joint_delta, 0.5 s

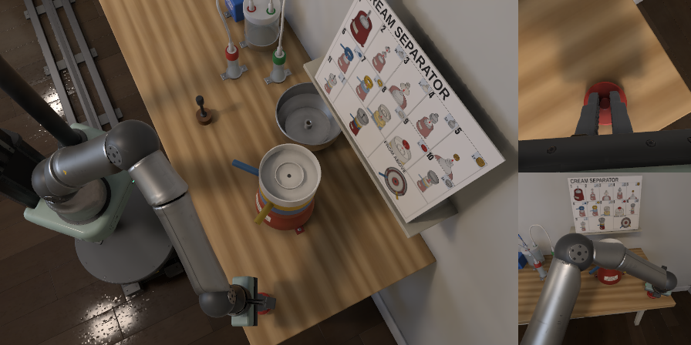R joints -19 42 -50 101 69 49 96, 629 -119 809, 40 13 -91, 31 -95 0, 13. Torso joints 376. Base. Camera 647 -172 1934, -11 33 -94, 95 31 -1

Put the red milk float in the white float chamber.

R472475467490463527527487 B500500500
